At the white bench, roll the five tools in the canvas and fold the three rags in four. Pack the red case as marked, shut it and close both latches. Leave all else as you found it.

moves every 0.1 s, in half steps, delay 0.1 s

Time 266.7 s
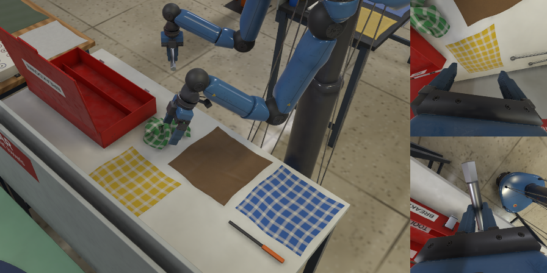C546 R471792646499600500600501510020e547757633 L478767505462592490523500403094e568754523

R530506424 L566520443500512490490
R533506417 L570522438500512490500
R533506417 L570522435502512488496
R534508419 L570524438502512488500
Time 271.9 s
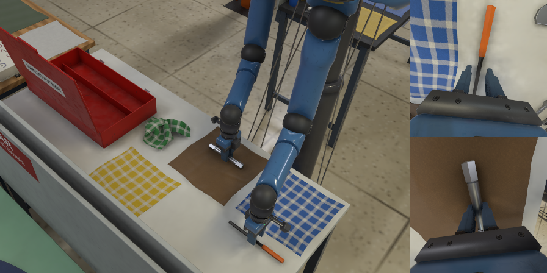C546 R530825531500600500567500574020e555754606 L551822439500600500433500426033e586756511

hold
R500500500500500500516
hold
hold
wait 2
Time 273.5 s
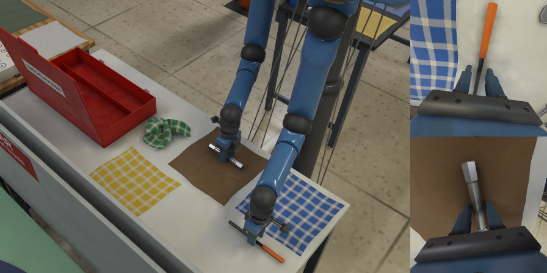C546 R530825531500600500567500574036e555754606 L551824439500600500433500426033e586756510

L500510500
L500510500
L500510500
L500506500
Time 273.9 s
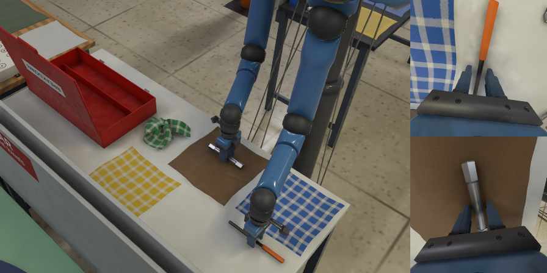C546 R530825531500600500567500574036e555754606 L551827439500600500433500426033e585756510

L500500500
hold
L500500500
hold
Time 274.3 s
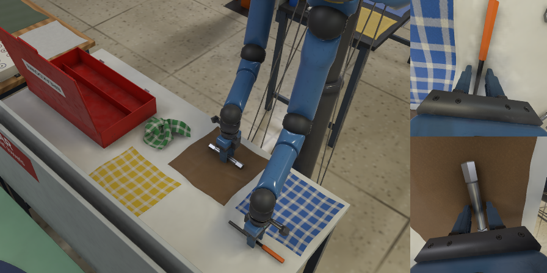C546 R530825531500600500567500574036e555754606 L551827439500600500433500426033e585756510

hold
hold
L500498500
L500496500
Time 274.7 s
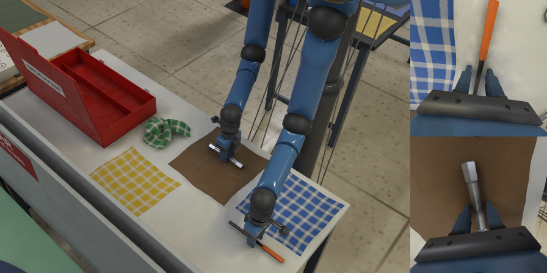C546 R530825531500600500567500574036e555754606 L551827439500600500433500426033e585756510

hold
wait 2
L500500500500500500467
hold
hold
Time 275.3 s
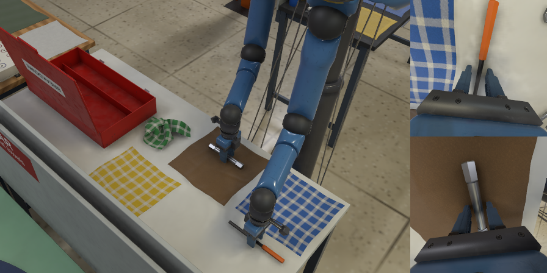C546 R530825531500600500567500574036e555754606 L551827439500600500433500426033e585756510

hold
hold
hold
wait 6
R499476502 L500476500
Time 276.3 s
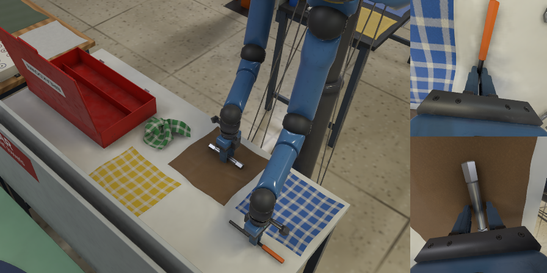C546 R530825531500600500567500574036e555754606 L551827439500600500433500426010e585756510

R498450503 L499454504
R491440511498502499500 L495446522
R483440522495506496505 L492450542
R470452535491510493500 L484464564
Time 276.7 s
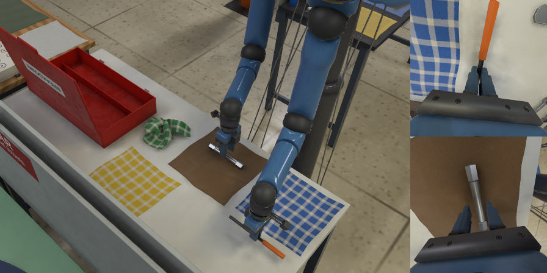C546 R529816532500600499568500574036e555755608 L551819441500600500433500426010e586756512

R461466543490512490508 L479480581
R457472545490512490500 L477488589
R457474545490512490503 L477490589
R458474546489514491500 L477490589
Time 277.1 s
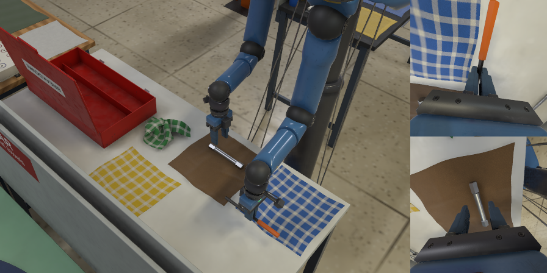C546 R521807540507599492574501568044e555756616 L547813457500600500433500426010e591758524

R458474546489514491503 L477490589
R458474546489512488500 L477492589
R459474544488512490500 L476494588
R463480542489512491500 L471500587
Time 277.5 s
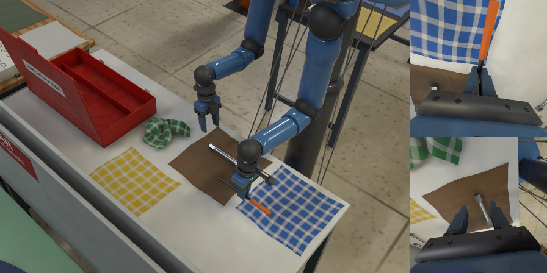C546 R512802551513597482580500560050e555757622 L542811477500600500433500426010e599758532

R466482539489510494505 L468506587
R469482539489508494500 L467510586
R469482539488508493500 L468510585
R469482539488508493500 L470510586
